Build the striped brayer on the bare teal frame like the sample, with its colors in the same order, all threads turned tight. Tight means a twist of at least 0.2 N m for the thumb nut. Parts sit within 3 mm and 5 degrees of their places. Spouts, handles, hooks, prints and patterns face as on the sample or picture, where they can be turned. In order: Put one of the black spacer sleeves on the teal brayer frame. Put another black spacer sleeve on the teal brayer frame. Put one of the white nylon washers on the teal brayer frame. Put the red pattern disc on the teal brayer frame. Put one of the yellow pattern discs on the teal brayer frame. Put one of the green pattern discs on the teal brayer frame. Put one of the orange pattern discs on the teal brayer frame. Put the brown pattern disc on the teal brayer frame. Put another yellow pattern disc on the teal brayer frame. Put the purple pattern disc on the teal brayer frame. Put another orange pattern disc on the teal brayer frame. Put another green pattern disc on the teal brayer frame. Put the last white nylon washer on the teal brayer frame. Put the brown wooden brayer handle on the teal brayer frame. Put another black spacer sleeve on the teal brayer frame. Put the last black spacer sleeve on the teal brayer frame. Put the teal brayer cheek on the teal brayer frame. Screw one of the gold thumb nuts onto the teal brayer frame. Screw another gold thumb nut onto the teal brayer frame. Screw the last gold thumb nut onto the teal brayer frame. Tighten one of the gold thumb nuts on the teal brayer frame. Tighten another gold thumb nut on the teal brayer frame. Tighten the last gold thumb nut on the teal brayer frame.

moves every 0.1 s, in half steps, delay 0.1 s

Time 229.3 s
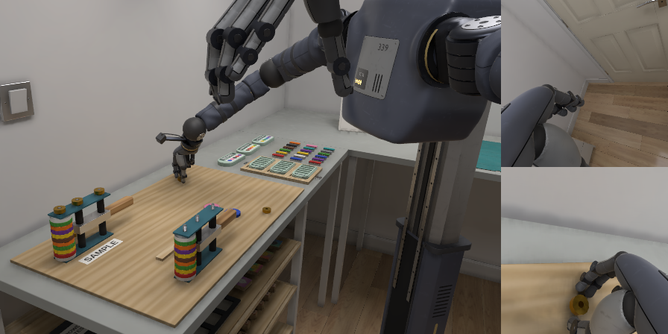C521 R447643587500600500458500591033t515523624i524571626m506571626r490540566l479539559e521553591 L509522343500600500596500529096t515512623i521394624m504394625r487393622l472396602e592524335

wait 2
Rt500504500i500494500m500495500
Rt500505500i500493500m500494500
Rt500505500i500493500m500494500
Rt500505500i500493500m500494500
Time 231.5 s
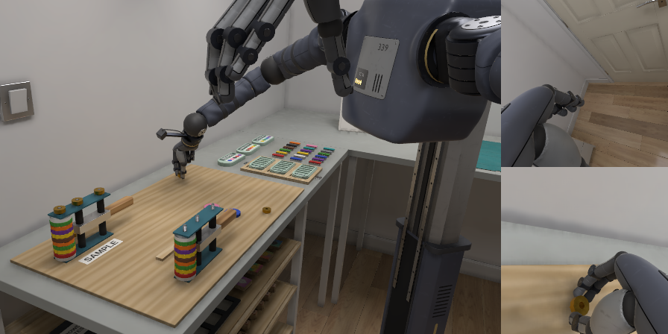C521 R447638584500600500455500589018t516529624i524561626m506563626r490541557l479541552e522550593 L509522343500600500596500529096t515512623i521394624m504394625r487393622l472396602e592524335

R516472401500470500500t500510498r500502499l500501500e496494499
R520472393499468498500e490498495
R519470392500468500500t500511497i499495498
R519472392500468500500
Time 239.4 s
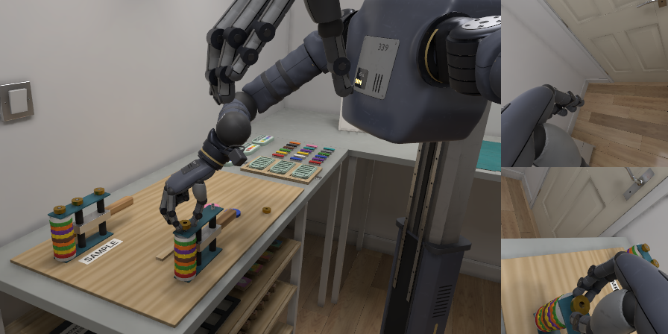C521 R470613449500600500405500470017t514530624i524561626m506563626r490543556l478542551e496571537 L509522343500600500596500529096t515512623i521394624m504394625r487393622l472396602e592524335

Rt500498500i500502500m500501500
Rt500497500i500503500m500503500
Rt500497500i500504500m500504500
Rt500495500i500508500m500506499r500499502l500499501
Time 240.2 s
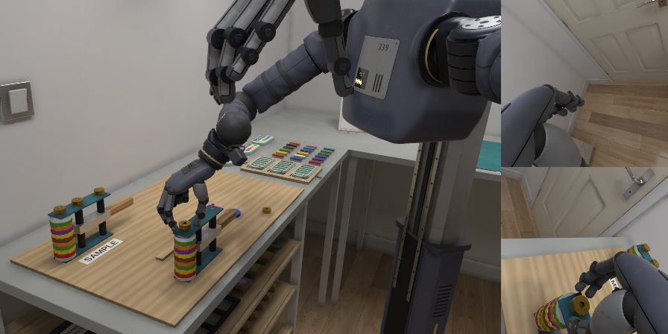C521 R470613449500600500405500470032t514523624i524571626m506571625r490542560l478541555e496571537 L509522343500600500596500529096t515512623i521394624m504394625r487393622l472396602e592524335

Rr500498504l500499504
Rl500500503
R501490502r500500502
R501474502r500500502
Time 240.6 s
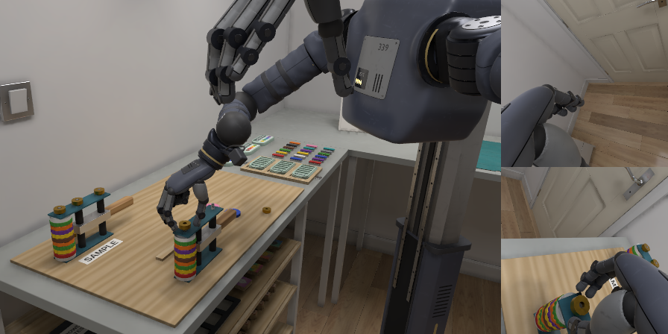C521 R470613449500600500405500470032t514523624i523571625m506570625r490540564l478539559e496571537 L509522343500600500596500529096t515512623i521394624m504394625r487393622l472396602e592524335

R501456504500502500500e485482501
R505444507500504500500e483478500
R510444518500508500500e487482505
R517450530500512500500
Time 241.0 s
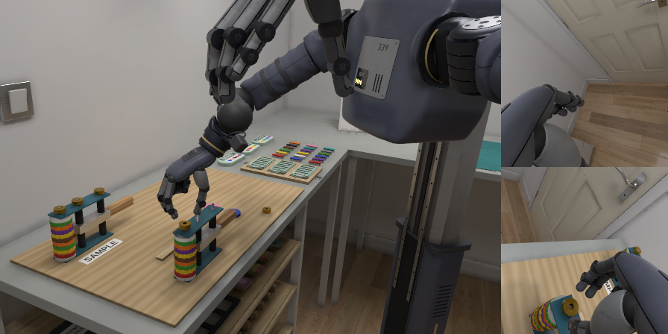C521 R471605449500600500404500471032t514523624i523571625m506570625r490540566l478539559e494568537 L509522343500600500596500529096t515512623i521394624m504394625r487393622l472396602e592524335

R525466546500518500500
R534486560500524500500
R541510575499530498500
R547528585499536498500
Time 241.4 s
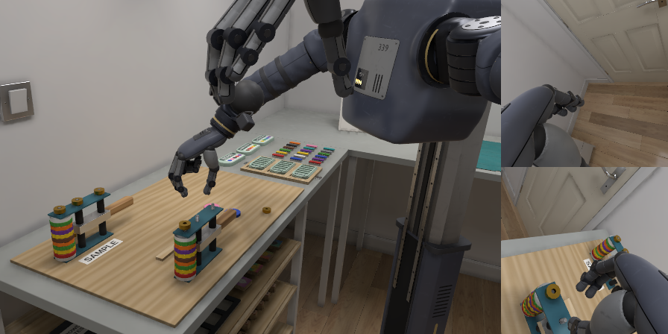C521 R475598457499600500402499481032t514523624i523571625m506570625r490540566l478539559e494568542 L509522343500600500596500529096t515512623i521394624m504394625r487393622l472396602e592524335

R551538590502538499500
R551542592502538499500e543520555
R551544592502540499500e546516558
R553544591500540500500e528494560
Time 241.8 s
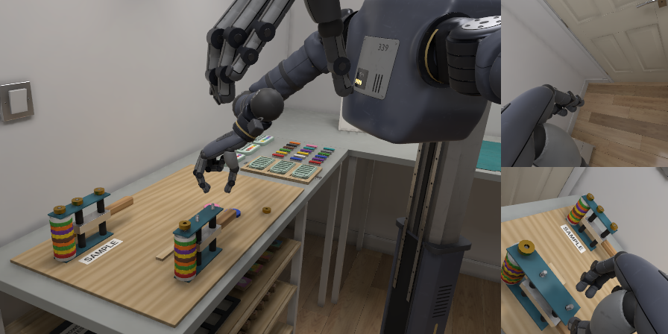C521 R486604477500600499401500510032t514523624i523571625m506570625r490540566l478539559e503573553 L509522343500600500596500529096t515512623i521394624m504394625r487393622l472396602e592524335

R553544591500538500500e490452555
R550542593502538499500e470432549
R548542593501540497500e483442542
R551542592501540497500e506468542
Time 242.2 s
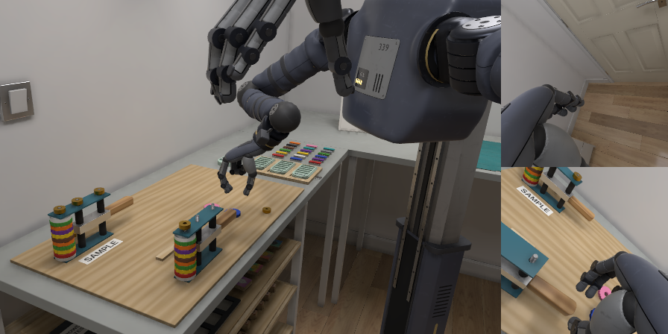C521 R498614496499600499408499538032t514523624i523571625m506570625r490540566l478539559e504566565 L509522343500600500596500529096t515512623i521394624m504394625r487393622l472396602e592524335

R552542594501538497500e529484551
R552542594502538499500e545494556
R551542592500538500500e549492555
R549542586500536500500
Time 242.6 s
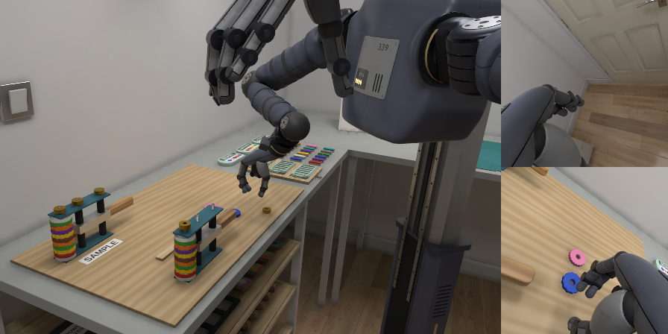C521 R509623516500600500422500563032t514523624i523571625m506570625r490540566l478539559e509561576 L509522343500600500596500529096t515512623i521394624m504394625r487393622l472396602e592524335

R540544571501530497500
R525546548502520499500
R514544527500512500500
R506538511
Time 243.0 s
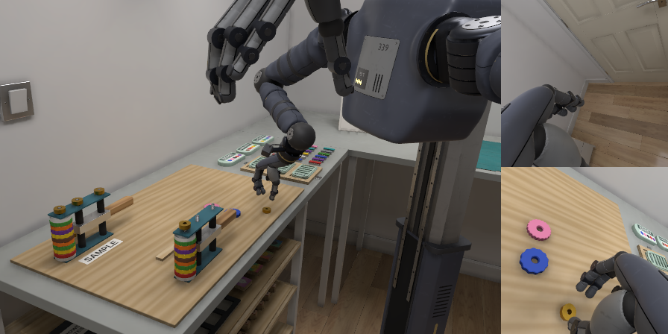C521 R518632531500600500438500578032t514523624i523571625m506570625r490540566l478539559e518560584 L509522343500600500596500529096t515512623i521394624m504394625r487393622l472396602e592524335

R501524502
hold
hold
R500500500
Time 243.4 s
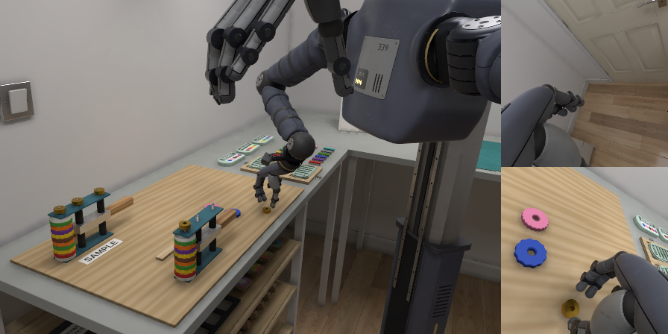C521 R518637533500600500439500580032t514523624i523571625m506570625r490540566l478539559e519561584 L509522343500600500596500529096t515512623i521394624m504394625r487393622l472396602e592524335

hold
R500508500
R501520497
R501526497
R500526500
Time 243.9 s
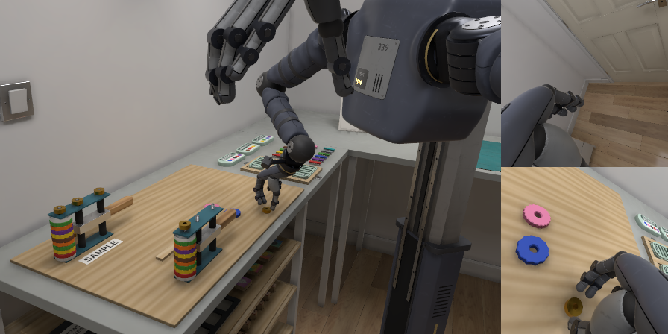C521 R519640532500600500439500580032t514523624i523571625m506570625r490540566l478539559e519562584 L509522343500600500596500529096t515512623i521394624m504394625r487393622l472396602e592524335

R500520500
hold
hold
hold
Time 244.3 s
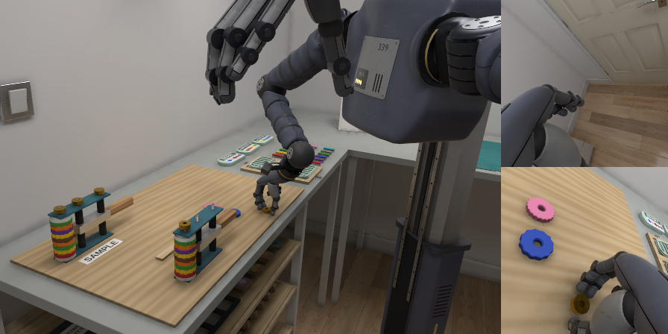C521 R519644532500600500439500580032t514523624i523571625m506570625r490540566l478539559e520564583 L509522343500600500596500529096t515512623i521394624m504394625r487393622l472396602e592524335

Rt501505500i500496500m501496500
hold
Rm500496500
Rt500504500i500496500m500495500
Rt500504500
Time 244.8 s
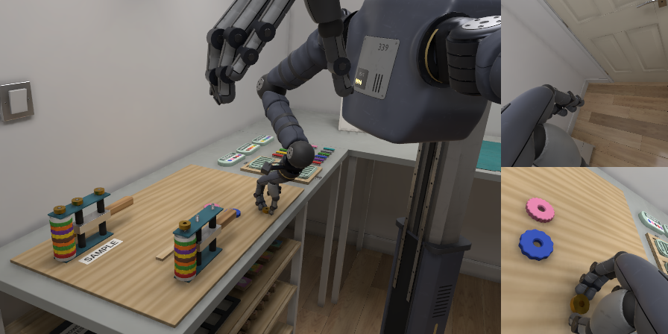C521 R519643532500600500439500580023t515528624i523567625m506566625r490540566l478539559e520564583 L509522343500600500596500529096t515512623i521394624m504394625r487393622l472396602e592524335

Rt500504500i500496500m500495500
Rt500501500i500501500m500499500
Rt500505499i500499500m500498499r500500499
Rt501510497i500497499m500496498r500500497l501500498
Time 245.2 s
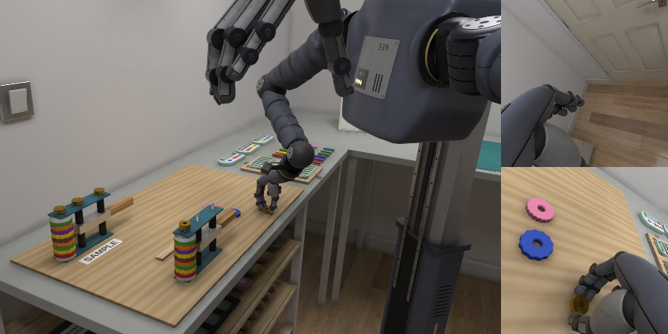C521 R519643532500600500439500580021t515529625i524565625m506564626r490540566l478539559e520564583 L509522343500600500596500529096t515512623i521394624m504394625r487393622l472396602e592524335

Rt501512497i499495499m500495498
Rr500500497l501501497
Rt500511497i499494499m499493498r500500497
Rr500500497l500500498
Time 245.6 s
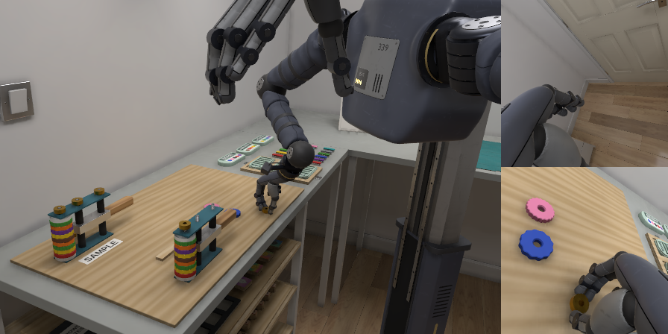C521 R519643532500600500439500580018t516531624i523565625m507564625r490540562l479540556e520564583 L509522343500600500596500529096t515512623i521394624m504394625r487393622l472396602e592524335

Rr500500497l500500498
Rr500500497l500500498
hold
R500490500r500501498l500501498
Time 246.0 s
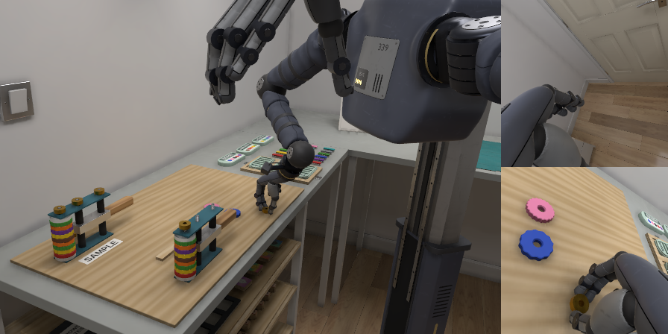C521 R519643532500600500439500580018t515531624i523564626m506563626r490540559l479540554e520564583 L509522343500600500596500529096t515512623i521394624m504394625r487393622l472396602e592524335

R499474498e491488503
R495460493500496500500
R490452482500490500500r499501499l500501499
R480450467502482499500
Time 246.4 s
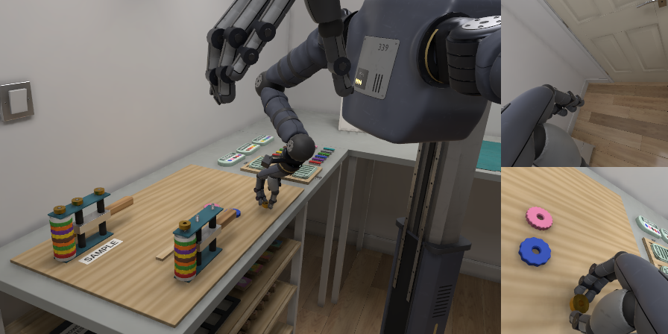C521 R518637531500600499438500578018t515531624i523564626m506563626r491541557l478541552e518562583 L509522343500600500596500529096t515512623i521394624m504394625r487393622l472396602e592524335

R469454449502472499500
R463460437500464500500i499494498r500502499l500500499
R461462431498460501500e461496467
R461462431500460500500
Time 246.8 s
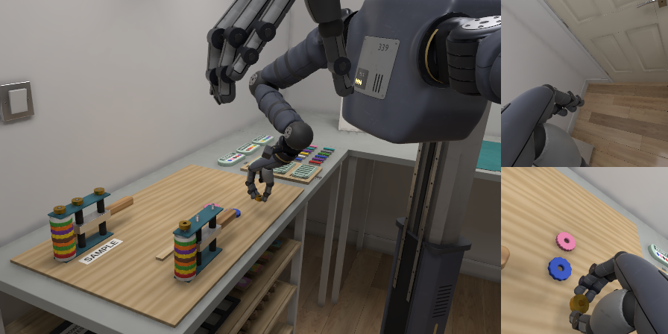C521 R511628520500600500422500563018t515531624i523564625m506563626r490542556l478542551e513561580 L509522343500600500596500529096t515512623i521394624m504394625r487393622l472396602e592524335

R461462431500460500500
R461462431500460500500
R461460431498460501500
R459460432498460501500e463476466
